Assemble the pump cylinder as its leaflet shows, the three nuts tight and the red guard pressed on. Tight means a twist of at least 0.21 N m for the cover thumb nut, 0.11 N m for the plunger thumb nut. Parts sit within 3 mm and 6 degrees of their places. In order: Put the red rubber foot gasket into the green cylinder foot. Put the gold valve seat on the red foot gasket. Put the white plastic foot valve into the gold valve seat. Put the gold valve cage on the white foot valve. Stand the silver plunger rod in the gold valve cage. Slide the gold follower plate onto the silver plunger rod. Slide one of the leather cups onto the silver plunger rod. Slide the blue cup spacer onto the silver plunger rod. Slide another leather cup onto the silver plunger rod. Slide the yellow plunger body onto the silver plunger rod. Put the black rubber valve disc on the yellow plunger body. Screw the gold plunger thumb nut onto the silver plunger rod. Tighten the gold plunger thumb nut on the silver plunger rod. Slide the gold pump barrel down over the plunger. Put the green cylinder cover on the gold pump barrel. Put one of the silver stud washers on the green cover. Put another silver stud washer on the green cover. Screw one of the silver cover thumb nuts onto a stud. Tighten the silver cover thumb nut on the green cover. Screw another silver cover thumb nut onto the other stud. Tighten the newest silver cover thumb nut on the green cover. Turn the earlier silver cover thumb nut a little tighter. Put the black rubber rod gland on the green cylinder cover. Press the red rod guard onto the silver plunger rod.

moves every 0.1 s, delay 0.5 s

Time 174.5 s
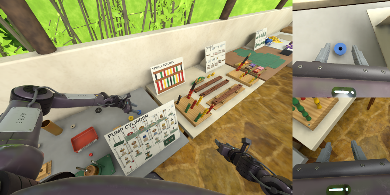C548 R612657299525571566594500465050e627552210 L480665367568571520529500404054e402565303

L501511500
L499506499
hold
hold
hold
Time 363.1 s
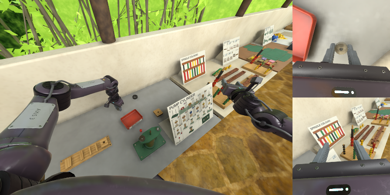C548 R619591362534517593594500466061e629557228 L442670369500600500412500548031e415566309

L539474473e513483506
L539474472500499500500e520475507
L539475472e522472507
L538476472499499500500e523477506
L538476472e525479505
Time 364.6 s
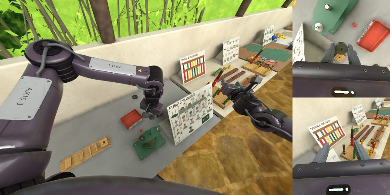C548 R619591362534517593594500466061e629557229 L507628325500600500410500543031e436535312

L500498498500499500500
hold
L499500499
hold
hold
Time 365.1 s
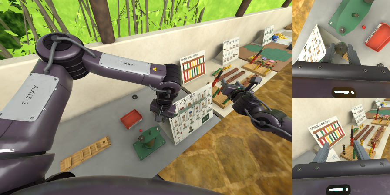C548 R618591362534517593594500466061e628557229 L517622318500600500409500542031e446531312

L497499500
hold
hold
hold
L497503495
L495507490
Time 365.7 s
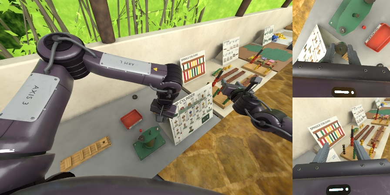C548 R618591362534517593594500466061e629557229 L517622318500600500409500541031e446531311

L492509485
L491511484
L494511488
L497510493
L498508496
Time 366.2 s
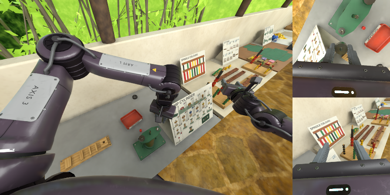C548 R618591362534517593594500466061e629557229 L516623317500600500409500541031e446532312

L498507498
L498508499
L499508499
L499507499
L499506499
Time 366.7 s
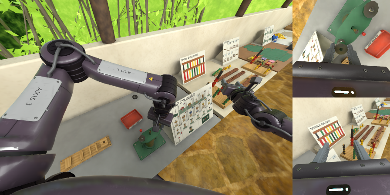C548 R618591362534517593594500466061e629557229 L514629311500600500409500541031e444535313

L499503499
hold
hold
L498500499500523500500e504492498
L498500499500546500500
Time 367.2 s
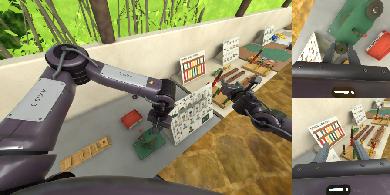C548 R618591362534517593594500466061e629557229 L514633311500600500409500541031e445538313

L498500499500553500500
L498500499500554500500e507486495
L498500499500554500500
L498500498500554500500
L498500498500554500500e509485494
L498500498500554500500
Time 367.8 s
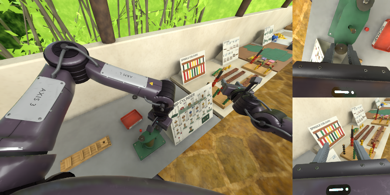C548 R618591362534517593594500466061e629557229 L514634311500600500429500570031e445535313

L498500498501553500500
L498500498501553500500e511485492
L498500498500554500500
L498500498500554500500
L498500498501554500500e512486490
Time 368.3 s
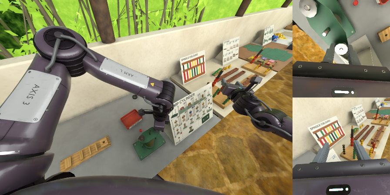C548 R618591362534517593594500466061e629557229 L514634311500600500525500597031e448527310

L498500498500554500500
L498500498500554500500e513487489
L498501498500554500500
L498501498500554500500
L498501498500554500500e507496495
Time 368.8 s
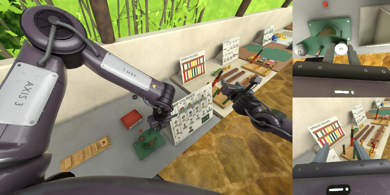C548 R618591362534517593594500466061e628557229 L514634311500600500596500529031e453519306

L498501498500553500500e502502500
L498501498500553500500e500504503
L498501498500554500500e502501501
L498501498500554500500e502501501
L498501498500554500500e500503502
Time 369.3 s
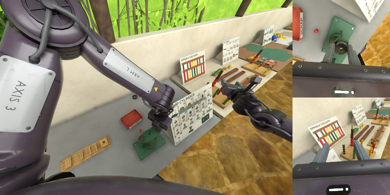C548 R618591362534517593594500466061e628557229 L514634311500600500573500432031e459511300

L498501498500554500500e502502500
L498501498500554500500e502502501
L498501498500553500500e501503503
L498501499500553500500e503501500
L498501499500550500515
